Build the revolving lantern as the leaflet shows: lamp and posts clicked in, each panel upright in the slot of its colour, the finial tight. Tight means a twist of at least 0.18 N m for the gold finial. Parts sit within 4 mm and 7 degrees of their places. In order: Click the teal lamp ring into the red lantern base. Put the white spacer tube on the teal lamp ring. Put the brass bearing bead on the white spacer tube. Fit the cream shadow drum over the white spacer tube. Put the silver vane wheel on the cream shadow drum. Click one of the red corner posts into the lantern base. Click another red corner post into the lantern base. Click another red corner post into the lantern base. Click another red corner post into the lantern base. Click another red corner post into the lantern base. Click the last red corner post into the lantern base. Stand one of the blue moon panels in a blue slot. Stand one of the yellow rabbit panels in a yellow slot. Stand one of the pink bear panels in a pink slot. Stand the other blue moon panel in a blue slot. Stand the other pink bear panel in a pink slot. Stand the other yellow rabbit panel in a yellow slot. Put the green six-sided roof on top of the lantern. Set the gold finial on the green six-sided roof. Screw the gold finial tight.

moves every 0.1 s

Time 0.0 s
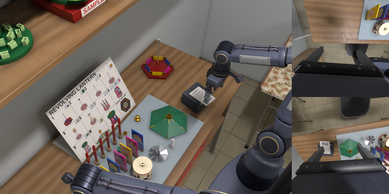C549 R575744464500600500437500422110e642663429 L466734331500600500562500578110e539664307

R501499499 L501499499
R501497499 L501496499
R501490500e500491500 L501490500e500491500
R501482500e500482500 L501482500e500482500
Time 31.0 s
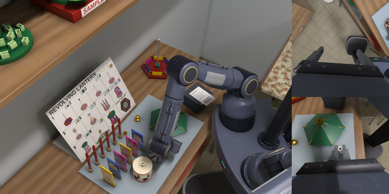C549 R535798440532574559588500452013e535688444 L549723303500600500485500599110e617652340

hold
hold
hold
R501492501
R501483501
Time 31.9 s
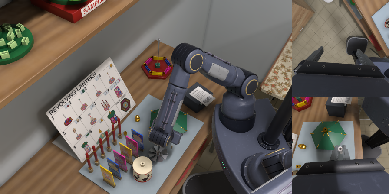C549 R534785446532574559588500452012e539679450 L549723303500600500485500599110e617652340

R496478550
R495478550
R495478550e513482537
R495478549
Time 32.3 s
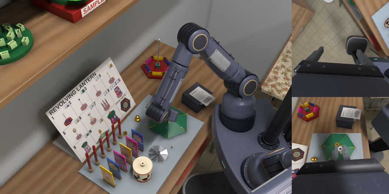C549 R532775468532574559588500452012e544670466 L549723303500600500485500599110e617652340

R494477550
R494477549
R495478548
R495478549
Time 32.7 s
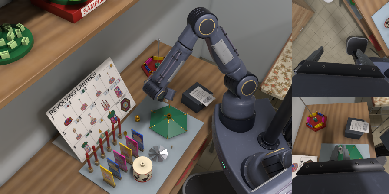C549 R529766489532574559588500452012e553663479 L549723303500600500485500599110e617652340

R494477549
R494477548
R495478548
R495477549
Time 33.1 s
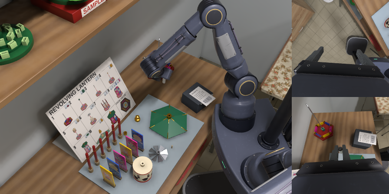C549 R526756510532574558588500452012e562659489 L549723303500600500485500599110e617652340

R494477548
R494478548
R494479550
R495480550
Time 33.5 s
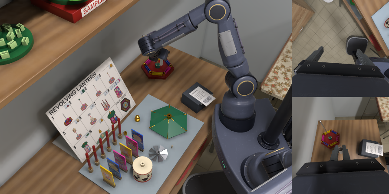C549 R523747532533574558587500452012e568658495 L549723303500600500485500599110e617652340

R495482549
R494484550
R493488551
R494492548
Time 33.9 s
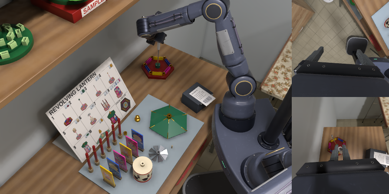C549 R520740554533574558587500451012e568660499 L549723303500600500485500599110e617652340

R496496538
R497499526
R498499513
R500499504
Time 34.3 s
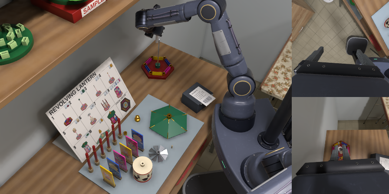C549 R518740563532574559588500452012e565662501 L549723303500600500485500599110e617652340

hold
hold
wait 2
R501500498
R501500497
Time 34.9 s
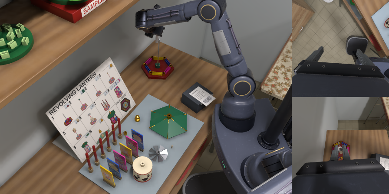C549 R518740563532574559588500452012e565662501 L549723303500600500485500599110e617652340

hold
hold
hold
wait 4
R505500514
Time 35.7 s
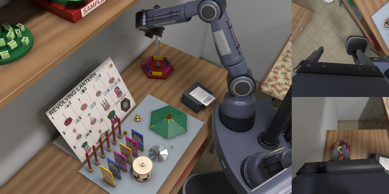C549 R518740563532574559588500452012e565662501 L549723303500600500485500599110e617652340

R509500527
R511501531
R509501527
R506503516
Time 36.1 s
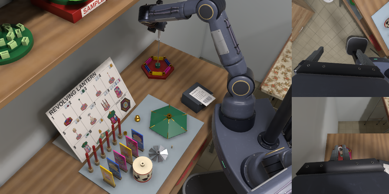C549 R522741575533574559587500452012e564664505 L549723303500600500485500599110e617652340

R503504506
R501505501
R501506500
R502507500
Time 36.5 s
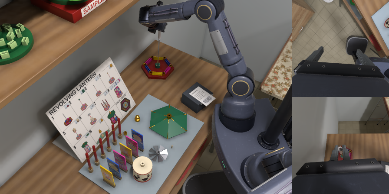C549 R522744576532574559588500452012e563665505 L549723303500600500485500599110e617652340

R501506500
R501503500
R501501499
hold
hold
